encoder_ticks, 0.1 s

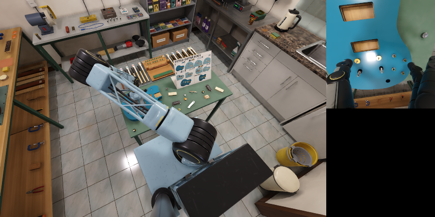R joints -33 72 -34 101 69 38 145, 667 73 97, -7 2 -100, -98 20 7, 152, tips 0 -90 176, 30 125 157, 0 88 178, -30 120 162. Torso joints 824. Camera -2 172 1118, 43 -23 -87, -48 -88 0
1673,2862,1656,3197,2838,2477,3703,152,0,-90,176,30,125,157,0,88,178,-30,120,162,824

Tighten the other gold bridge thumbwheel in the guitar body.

1677,2860,1659,3193,2822,2479,3671,138,0,-80,176,30,125,157,0,79,178,-30,124,157,824
